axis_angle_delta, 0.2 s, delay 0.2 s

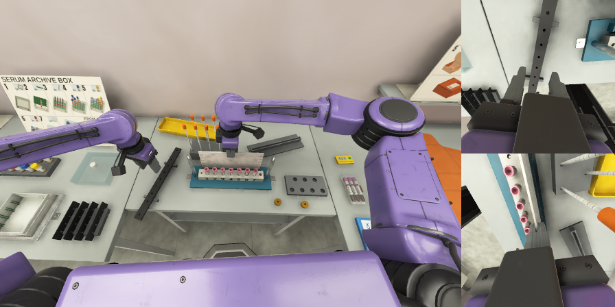R 465 -20 136, -1 -1 -100, 100 -8 -1, 2. L 430 269 124, 0 1 -100, -33 -94 0, 44. Base. Head -3 56. Camera 121 -3 648, 56 -3 -83, -5 -100 0

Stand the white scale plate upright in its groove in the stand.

right position: 0.0 0.0 -0.5; gripper: 0.0
left position: 0.0 0.0 0.0
base: 0.0 0.0 0.0
head: 0.0 -0.1
